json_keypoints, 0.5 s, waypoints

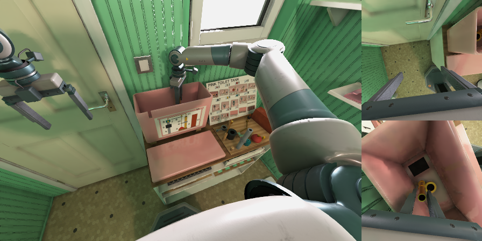R 692 -219 994, 0 0 -100, -78 63 0, 34. L 553 263 1135, 0 0 -100, 0 -100 0, 128. Base. Head -20 48. Camera 130 -27 1470, 63 -23 -75, -34 -94 0
{"right": {"points": [692.8, -218.2, 1113.8, 713.3, -235.7, 993.7, 671.2, -201.6, 993.8]}, "left": {"points": [553.4, 262.8, 1254.9, 553.3, 188.8, 1134.9, 553.1, 336.8, 1134.9]}, "base": [0.0, 0.0, 0.000], "head": [-0.348, 0.838]}

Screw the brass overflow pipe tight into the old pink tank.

{"right": {"points": [692.0, -217.2, 1114.0, 716.9, -207.2, 994.0, 667.1, -228.8, 994.1]}, "left": {"points": [553.7, 262.6, 1254.8, 553.6, 188.7, 1134.8, 553.4, 336.7, 1134.8]}, "base": [0.0, -0.2, 0.001]}
